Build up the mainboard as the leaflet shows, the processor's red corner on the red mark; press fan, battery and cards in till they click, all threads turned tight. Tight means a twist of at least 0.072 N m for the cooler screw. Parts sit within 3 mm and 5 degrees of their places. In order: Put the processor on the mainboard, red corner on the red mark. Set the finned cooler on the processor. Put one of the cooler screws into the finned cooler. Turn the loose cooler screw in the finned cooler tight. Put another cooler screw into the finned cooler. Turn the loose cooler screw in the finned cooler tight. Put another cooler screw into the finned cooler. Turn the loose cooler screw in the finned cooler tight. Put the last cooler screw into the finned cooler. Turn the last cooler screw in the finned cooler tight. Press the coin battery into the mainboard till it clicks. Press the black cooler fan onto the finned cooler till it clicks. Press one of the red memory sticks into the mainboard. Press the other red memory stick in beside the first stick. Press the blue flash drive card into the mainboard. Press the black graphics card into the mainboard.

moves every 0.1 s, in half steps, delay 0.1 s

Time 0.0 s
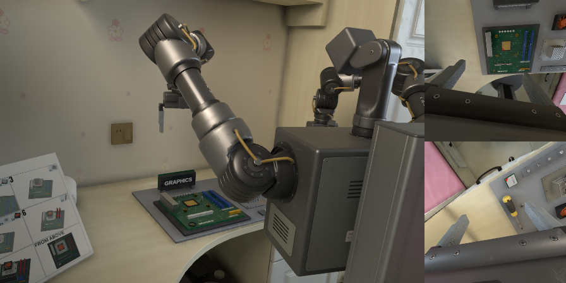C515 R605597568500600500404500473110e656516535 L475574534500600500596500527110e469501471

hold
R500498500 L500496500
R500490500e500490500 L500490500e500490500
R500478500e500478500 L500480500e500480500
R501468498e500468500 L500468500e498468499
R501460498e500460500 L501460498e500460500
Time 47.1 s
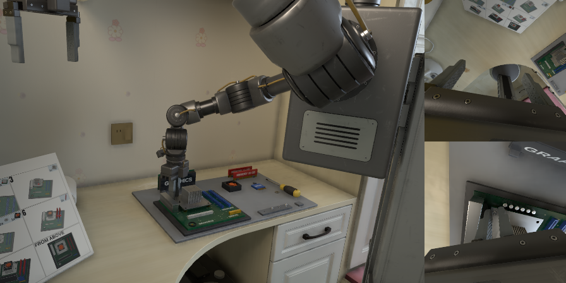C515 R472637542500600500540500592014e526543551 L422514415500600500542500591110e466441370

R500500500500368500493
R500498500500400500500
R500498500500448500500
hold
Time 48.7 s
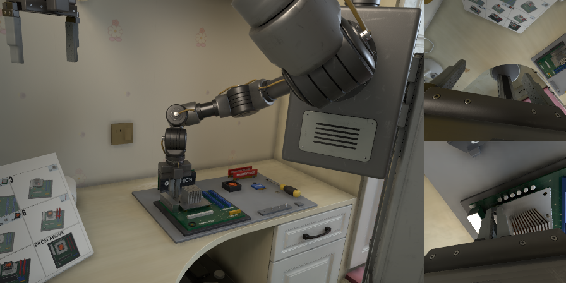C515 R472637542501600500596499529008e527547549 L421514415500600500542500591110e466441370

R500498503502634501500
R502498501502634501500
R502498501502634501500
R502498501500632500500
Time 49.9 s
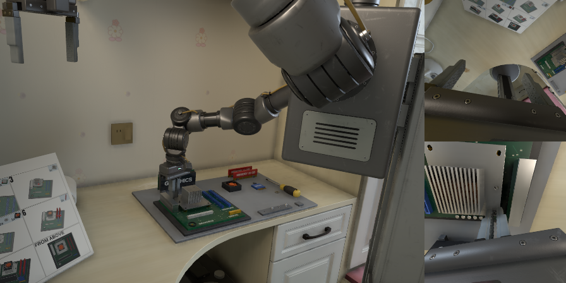C515 R471637542500600500425500433008e532559543 L421514416500600500542500591110e466441370

R503498500501554498500
hold
hold
R501498498500498500506
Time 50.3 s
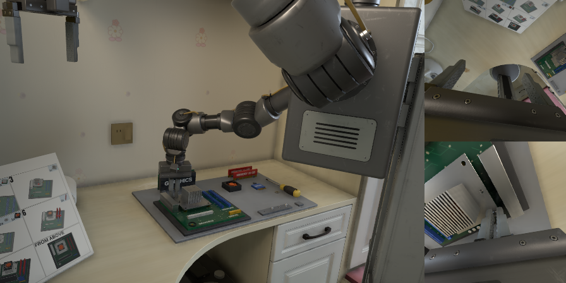C515 R472637542500600500404500473008e532561541 L421514415500600500542500591110e466441370

hold
hold
hold
R500500500
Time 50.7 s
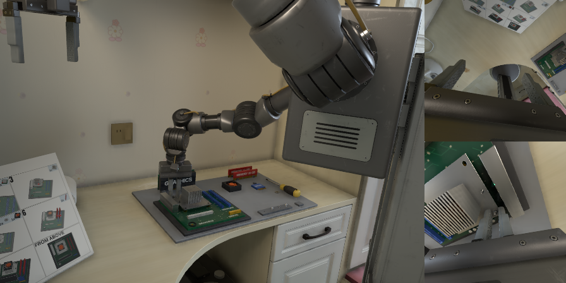C515 R472637542500600500404500473014e532561542 L422514415500600500542500591110e466441370

R500500500500468500500
R500500500500420500500
R500498500500384500500
R500500500498370499500
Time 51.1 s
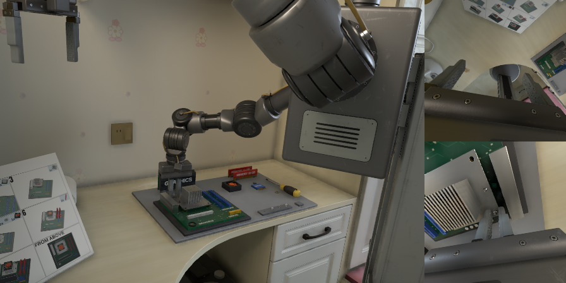C515 R472637542500600500412500452014e532560542 L421514415500600500542500591110e466441370

R500500500498368499500
R500500500500368500500
R500498500500368500500
R500498500500368500500
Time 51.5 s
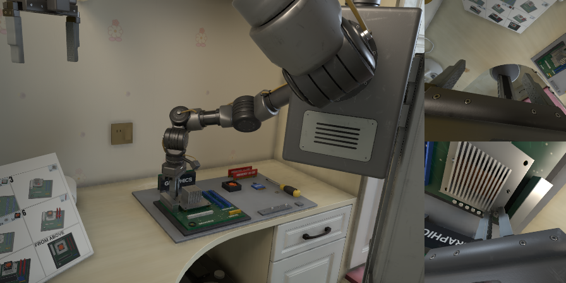C515 R472637542500600500482500402014e531556545 L421514415500600500542500591110e466441370

R500498500500368500500
R502500501500368500500
R502500501498368499500
R500500500498368499500
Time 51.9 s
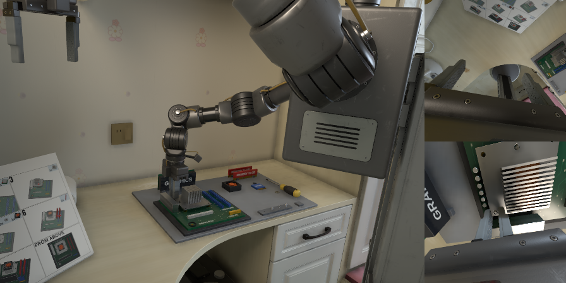C515 R472637542500600500565500424014e530553547 L421514415500600500542500591110e466441370

R501500498500368500500
R500498500500368500500
R500498500500366500500
R500498500500366500500
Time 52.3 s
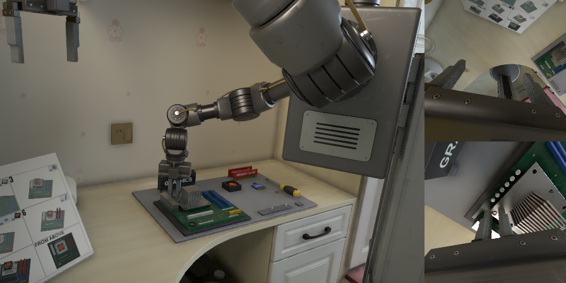C515 R472637542500600500599499515014e528548549 L421514415500600500542500591110e466441370

R501500498500368500500e492472511
R500500500500368500500
R499500502500368500500
R500500500498366499500
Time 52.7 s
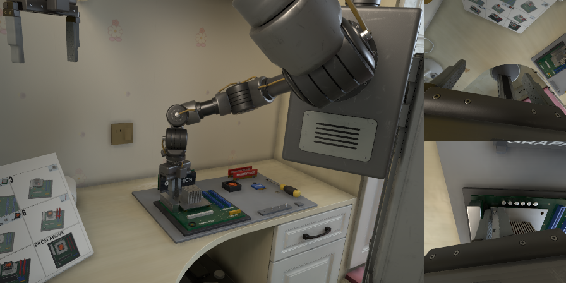C515 R472637542500600501560499580014e526544550 L421514415500600500542500591110e466441370

R500498500500366500500
R500498500500368500493
R500500500500400500500
R500500500500448500500
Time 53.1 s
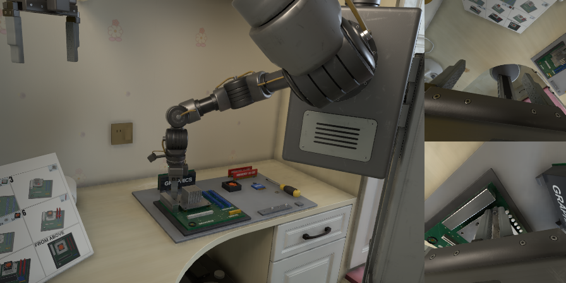C515 R472637542500600501474499596010e524539551 L421514415500600500542500591110e466441370

hold
hold
R500500500500532500497
R500500500500580500500
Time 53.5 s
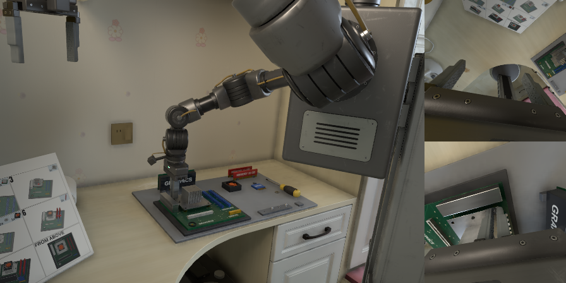C515 R472637542500600501452499588008e524537552 L421514415500600500542500591110e466441370

R500500500500618500500
R500500500500630500500
R499500502500634500500
R499500502502634501500
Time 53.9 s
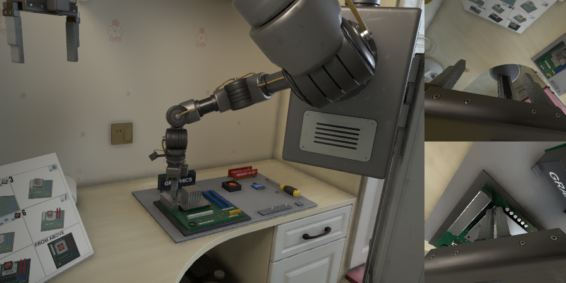C515 R472637542500600501516499599008e525541551 L421514415500600500542500591110e466441370

R499500502502634501500
R500500503502634501500
R500500503502632501500
R500500503502632501500
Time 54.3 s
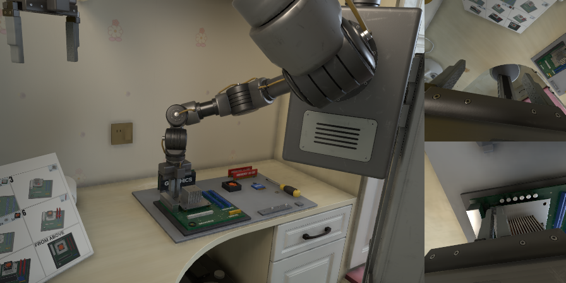C515 R472637542501600500592499538008e527547549 L421514415500600500542500591110e466441370

R500500503502632501500
R500500503500634500500
R502500504500632500500
R503500502502634501500
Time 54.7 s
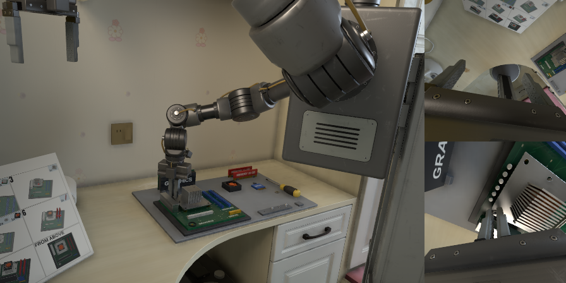C515 R471637542501600500593500462008e528550548 L421514415500600500542500591110e466441370

R503500502502632501500
R503500502500632500500
R503500502500632500500
R504500501501634498500
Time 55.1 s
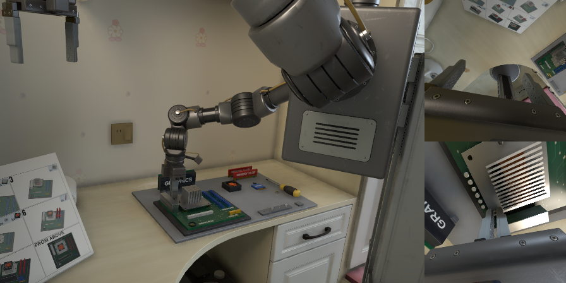C515 R471637542500600500528500404008e530554546 L421514415500600500542500591110e466441370

R504500501501632498500
R503500500500632500500
R503500500500632500500
R503500500500630500500
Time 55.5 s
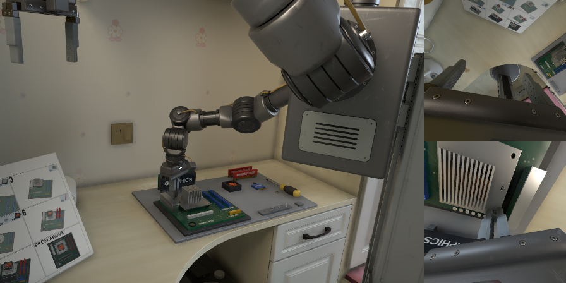C515 R471637542500600500433500425008e532559543 L421514415500600500542500591110e466441370

R503500500500602500500
R503500500500554500500
R503500500500516500500
hold
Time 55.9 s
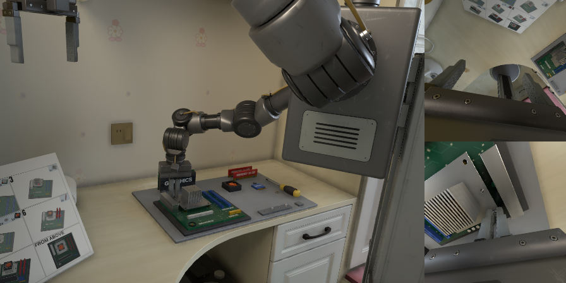C515 R472637542500600500404500473008e532561542 L421514415500600500542500591110e466441370

hold
R501500498500498500506
hold
hold
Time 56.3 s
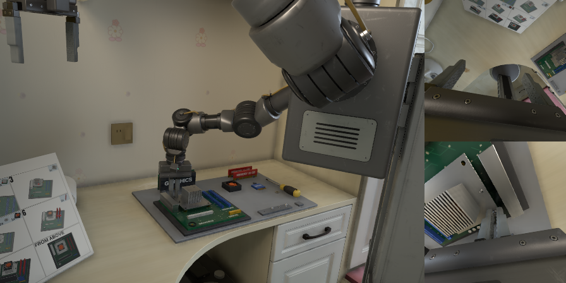C515 R471637542500600500404500474009e532561542 L421514415500600500542500591110e466441370

hold
R500498500500488500500
R500498500500446500500
R500498500500404500500
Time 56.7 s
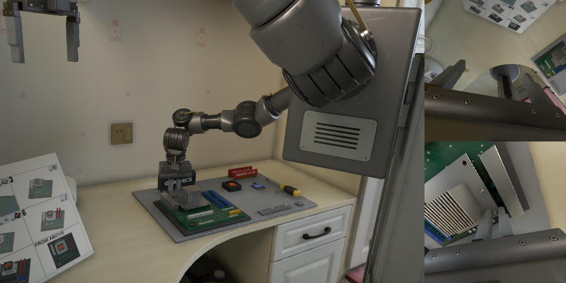C515 R472637542500600500404500471014e532561542 L421514415500600500542500591110e466441370

R500500500500378500500
R500500500500374500500
R500500500498372499500
R500500500498372499500
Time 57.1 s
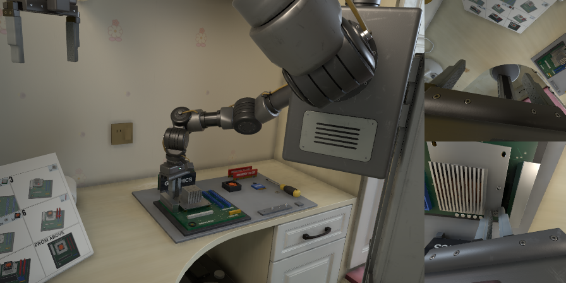C515 R472637542500600500447500415014e531558544 L421514415500600500542500591110e466441370

R500500500500372500500
R500500500500374500500
R501498498500372500500
R502498501500372500500
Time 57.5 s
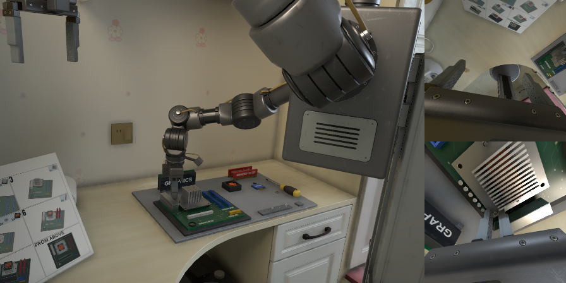C515 R472637542500600500530500405014e530554546 L421514415500600500542500591110e466441370

R502500501500372500500
R500500500500374500500
R501500498500374500500
R500498500500374500500
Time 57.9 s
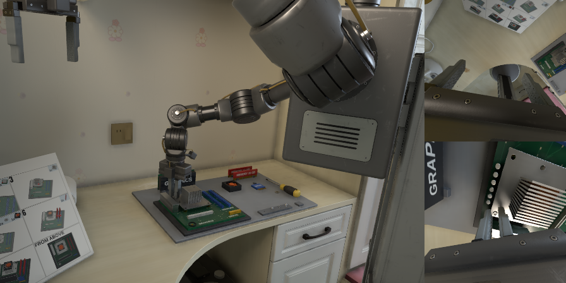C515 R472637542500600500592500461014e529551548 L421514415500600500542500591110e466441370

R500500500500374500500
R499500502500374500500
R500500500500372500500
R500498500500374500500
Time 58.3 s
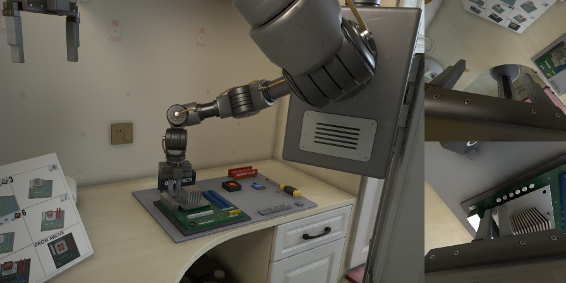C515 R472637542500600501590500544014e527547550 L421514415500600500542500591110e466441370

R500500500500374500500
R500500500500372500500
R500500500498372499500
R500498500498374499500
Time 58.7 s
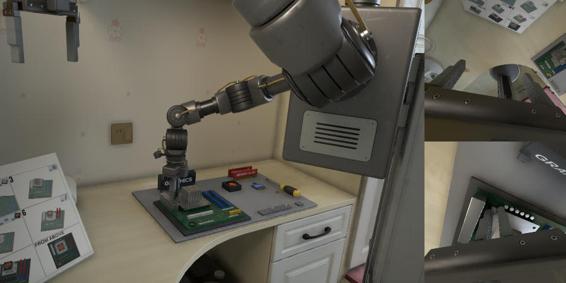C515 R472637542500600501525499597014e526543551 L421514415500600500542500591110e466441370

R500500500500374500500
R500500500500372500500
R500500500500374500500
R501498498500374500500
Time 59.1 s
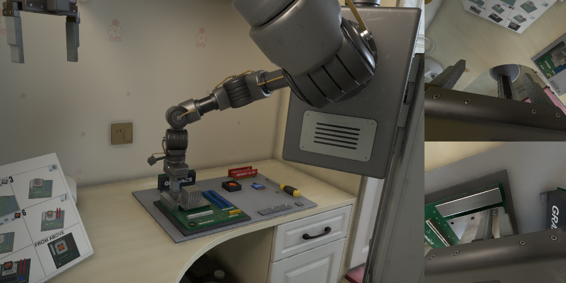C515 R472637542500600501442500582014e524538551 L421514415500600500542500591110e466441370

R501498498500372500500
R500498500498384499487
R500500500498428499500
R500500500500470500500
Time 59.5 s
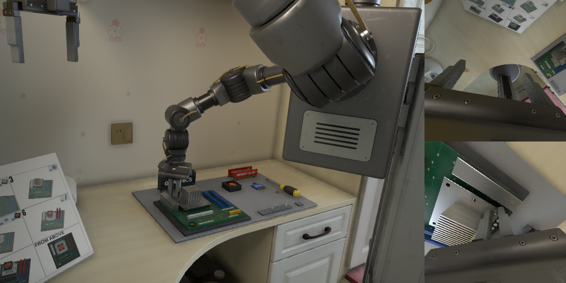C515 R472637542500600500400500505013e521532551 L421514415500600500542500591110e466441370

hold
hold
hold
R501500498500548500500
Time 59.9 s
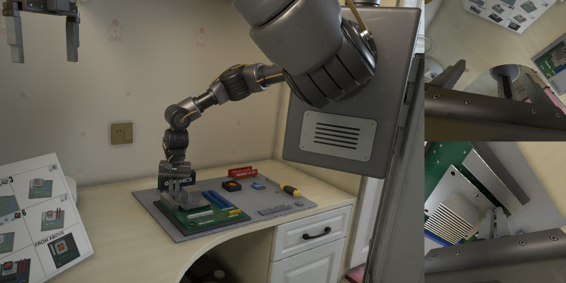C515 R472637542500600500400500498007e521531551 L421514415500600500542500591110e466441370

R501500498500596500500
R501500498500624500500
R501500498500628500500
R500500500499630502500
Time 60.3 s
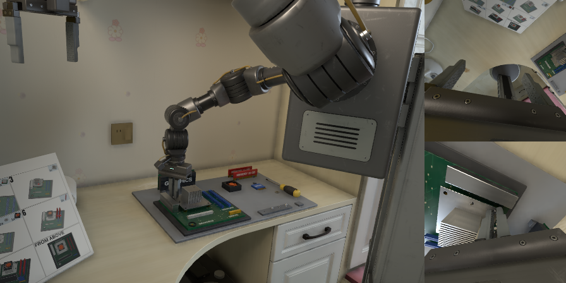C515 R472637542500600501411500546007e522535551 L421514416500600500542500591110e466441370

R500500500499628502500
R500500500500626500500
R500500500500626500500
R500500500502628501500
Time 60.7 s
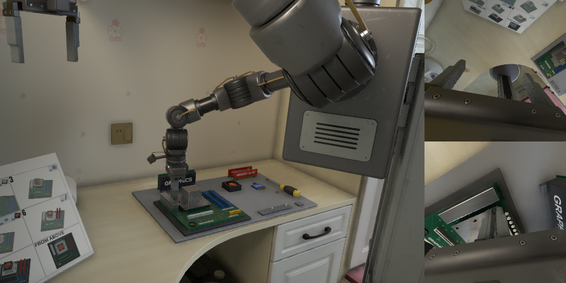C515 R472637542500600500478500598007e525540551 L421514415500600500542500591110e466441370

R499500502502626501500
R499500502502628501500
R499500502500626500500
R500500503500628500500
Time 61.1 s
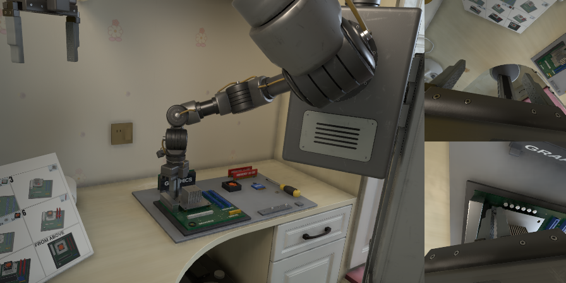C515 R472637542500600500560500580007e527545550 L421514415500600500542500591110e466441370

R500500503500626500500
R500500503502628501500
R500500503503628500500
R500500503501628498500
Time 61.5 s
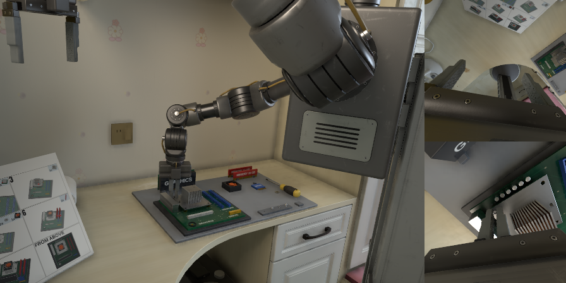C515 R472637542500600500600500496007e528550548 L421514415500600500542500591110e466441370

R500500503500626500500
R503500502500626500500
R503500502500626500500
R503500502500628500500
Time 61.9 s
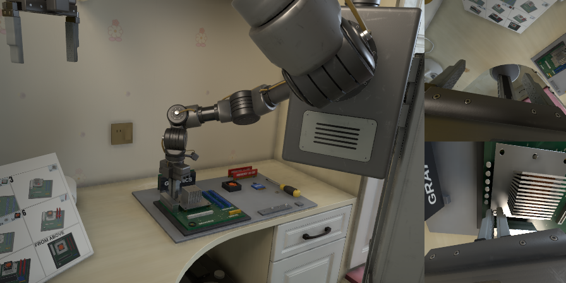C515 R471637542500600500571500429007e529552547 L421514415500600500542500591110e466441370

R503500502501628498500
R503500502501628498500
R504500501501626498500
R503500500500626500500
